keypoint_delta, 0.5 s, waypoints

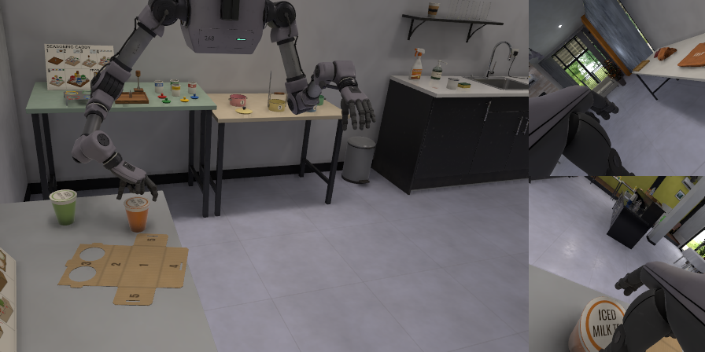R -372 728 1339, 6 100 1, 100 -6 7, 96, tips 15 -12 123, 26 105 124, 5 106 125, -11 40 66, -27 37 60. L 322 434 1384, 11 93 -35, -16 36 92, 96, tips 15 12 123, 26 -105 124, 5 -106 125, -16 -106 122, -40 -102 103. Base. Camera 855, 4 42 91, 100 -9 0

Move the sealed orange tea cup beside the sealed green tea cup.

R501534500499500501499500501t500500500r500500500l500500500 L500500500
